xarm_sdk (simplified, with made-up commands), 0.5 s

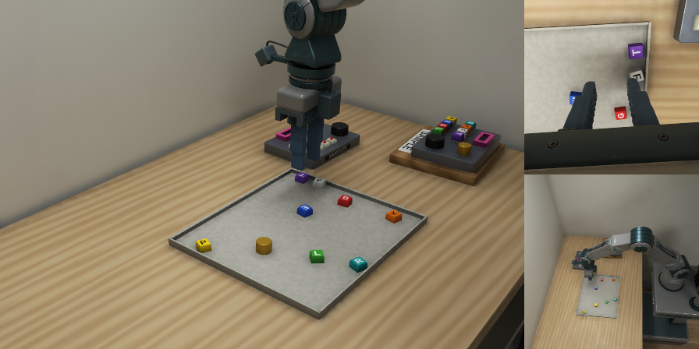R 582 15 887, 0 0 -100, 4 -100 0, 32. Base. Camera 81 780 1318, 54 -71 -45, -79 -62 2
arm.set_servo_cartesian([581.9, 15.2, 886.8, -180.0, -0.1, 2.0])
arm.set_gripper_position(250)
base.move(0.0, 0.0, 0.0)

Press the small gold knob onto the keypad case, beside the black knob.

arm.set_servo_cartesian([547.3, 130.7, 886.9, -179.8, 0.1, 4.1])
